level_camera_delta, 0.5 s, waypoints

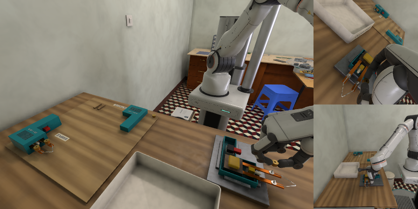R 339 370 281, 0 100 0, -96 0 28, 3, tips 25 49 154, 26 81 156, 9 64 89, -15 61 79, -31 59 72. Base. Camera 433, 0 51 86, 100 0 0

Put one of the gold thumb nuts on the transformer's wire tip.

R498507493500500500497t501505498i501496498m500500500r500501500l501500500 B500500500
